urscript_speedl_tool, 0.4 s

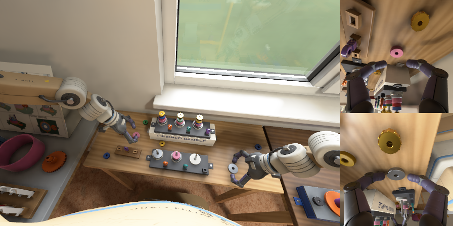R 254 582 161, -37 91 16, -39 0 -92, 46, tips 0 -32 130, 0 31 130. L -156 552 311, 38 92 12, -30 0 95, 40, tips 0 29 130, 0 -28 131. Base. Camera 584, 0 79 61, 100 0 0

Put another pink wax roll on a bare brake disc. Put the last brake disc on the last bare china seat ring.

speedl(in_tool([0.000, 0.000, 0.000, 0.00, 0.00, 0.00]), a=5) # right
rq_move(162) # right
set_thumb([0.000, 0.000, 0.000]) # right
set_index([0.000, 0.000, 0.000]) # right
speedl(in_tool([0.016, 0.002, 0.041, -0.01, -0.01, -0.01]), a=5) # left
rq_move(174) # left
set_thumb([0.000, 0.000, 0.000]) # left
set_index([0.000, 0.000, 0.000]) # left
set_base([0.000, 0.000, 0.000])
